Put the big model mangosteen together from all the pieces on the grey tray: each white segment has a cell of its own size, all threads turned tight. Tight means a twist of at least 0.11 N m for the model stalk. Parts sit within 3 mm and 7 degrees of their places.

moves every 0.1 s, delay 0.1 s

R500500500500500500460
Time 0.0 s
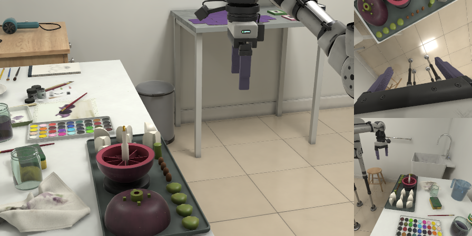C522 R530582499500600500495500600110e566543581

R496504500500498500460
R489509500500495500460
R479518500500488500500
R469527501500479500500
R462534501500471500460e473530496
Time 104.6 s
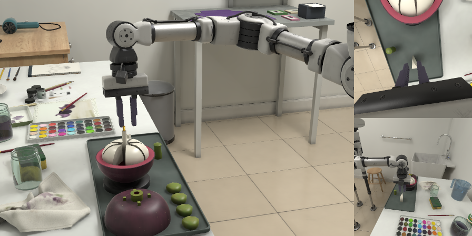C522 R463624536503599490404500473021e545571576

R500500500500500500500
hold
R500501500
R500505500
R500510500
R500513500
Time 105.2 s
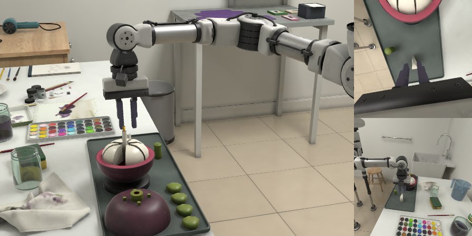C522 R463626536503599490404500473021e545572576

R500513500
R500511500
R500507500
R500503500
R500501500
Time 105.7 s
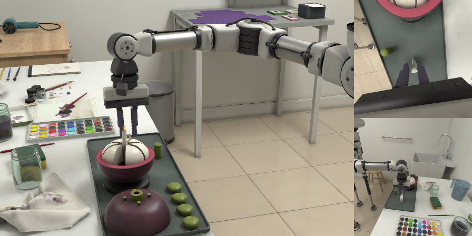C522 R463631536503599490404500473021e545575577

hold
hold
R500500500500500500496
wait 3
R500500500500500500496
hold
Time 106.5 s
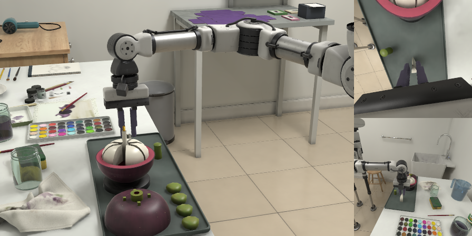C522 R463632536503599490404500473017e545575577

R500500500500500500497
hold
R500500500500500500497
hold
R499498500
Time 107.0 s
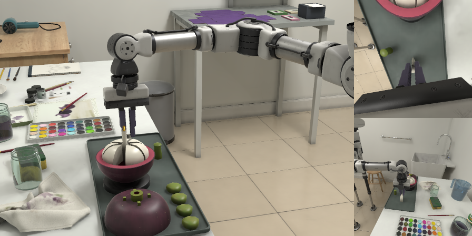C522 R463632536503599490404500473010e545575577

R500490500
R500479500500501500500
R500463500500504500500e501479498
R500450499500510500500e500471496
R499447494500526500500e503470496
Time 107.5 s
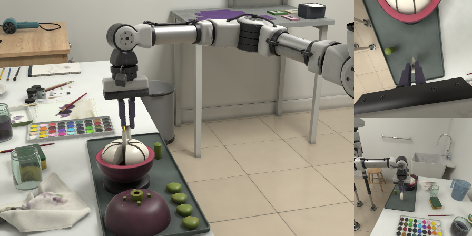C522 R463623537503599490403500475010e546571576

R499453489500542500500e503471495
R498462483500551500500e501472493
R498469478500553500500e500473491
R498475474500553500500e499474489
R499480473499553500500
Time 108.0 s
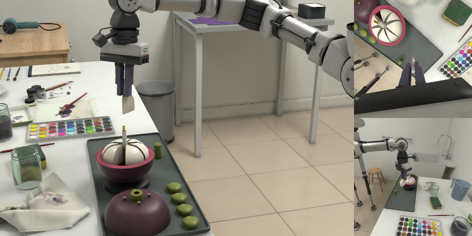C522 R462600530495600491411500546010e547555573

R499485472499552500500e493488488
R499489471499552499500e489493486
R499492470500553499500e485498484
R500494470500553500500e485493481
R500497469500553500500e485496480
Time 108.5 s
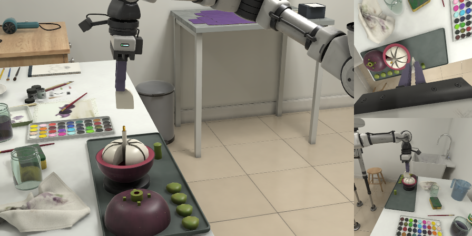C522 R462592514490600499488500599010e542549566

R501498469500553500500e483498478
R500501468500553500500e483497476
R501504467500553500500e485492474
R502509466500552501500e486493473
R503514468500551501500e487496475
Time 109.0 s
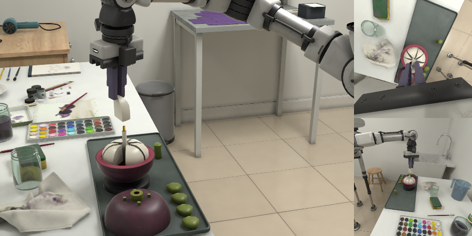C522 R462592498494599508575500566010e534546553

R504520477500545500500e490501483
R505523489499538500500e494503493
R504521501499529500500e499504502
R503516509500521500500
R502508508500511500500
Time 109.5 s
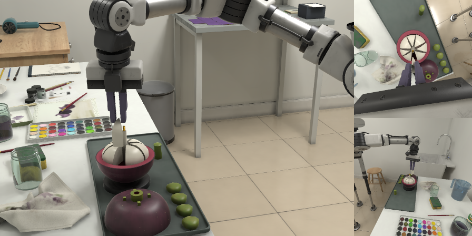C522 R465602488500599511600500496010e530546546

R501503503
hold
hold
R500507500500500501500
R500515500
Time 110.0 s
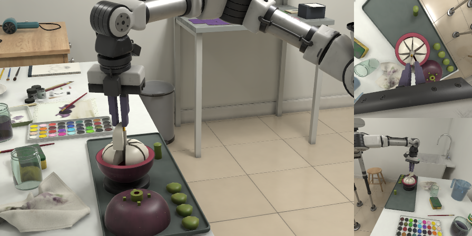C522 R465604490501599511599500486010e530546547

R500519500
R500518500
R501516500
R500513500
R500510500
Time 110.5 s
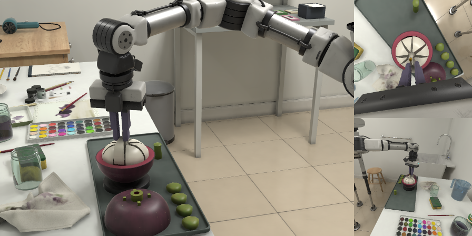C522 R465613490501599511599501486010e529551549

R500508500e500499499
R500506500e500499499
R500505500
R500504500
hold
